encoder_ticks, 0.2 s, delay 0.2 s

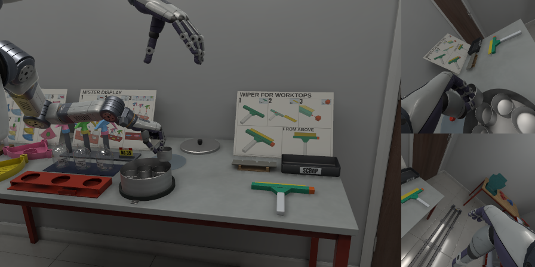R joints 116 -1 -88 70 -101 89 -109, 582 113 508, 0 0 -100, 100 0 0, 96, tips 15 -12 123, 21 106 124, 4 106 125, -13 107 122, -28 104 102. L joints -34 42 24 127 14 -61 46, 394 482 136, 18 11 -98, -84 -49 -21, 0, tips 15 -37 124, 24 -53 125, 5 -51 125, -10 -41 57, -22 -41 52. Torso joints 768. Base. Camera 788 -594 583, -20 92 -33, 98 20 -4
3372,2036,1048,2849,902,3056,812,96,15,-12,123,21,106,124,4,106,125,-13,107,122,-28,104,102,1658,2523,2323,3493,2210,1356,2572,0,15,-37,124,24,-53,125,5,-51,125,-10,-41,57,-22,-41,52,768,0,0,2048

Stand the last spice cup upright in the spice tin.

3371,2035,1047,2846,901,3055,811,96,15,-12,123,21,106,124,4,106,125,-13,107,122,-28,104,102,1542,2414,2296,3586,2096,1408,2578,0,16,-50,119,22,-47,122,5,-44,122,-10,-42,56,-21,-41,51,768,0,0,2048
